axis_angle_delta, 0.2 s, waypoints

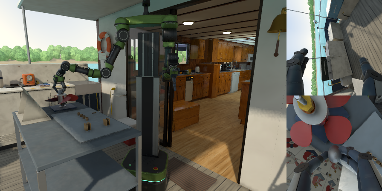R 385 -704 184, 1 1 -100, -16 99 1, 24, tips 0 -21 145, 12 19 146, -12 21 147. L 496 312 331, 91 20 -37, -36 -8 -93, 126, tips 0 75 145, 12 -74 147, -12 -74 147. Base. Camera 1697 360 456, -96 -22 -20, -23 97 0

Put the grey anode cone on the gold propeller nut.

right position: -9.0 -5.7 3.6; rotation: 0.06 -0.01 -1.00 9.1; gripper: 0.9; thumb: 0.0 1.2 -0.4; index: 0.0 -0.9 -0.3; middle: 0.0 -1.2 -0.4
left position: 0.0 0.0 0.0; rotation: -0.95 0.25 0.21 0.1; index: 0.0 0.0 0.0; middle: 0.0 0.0 0.0
base: 0.0 0.0 0.0
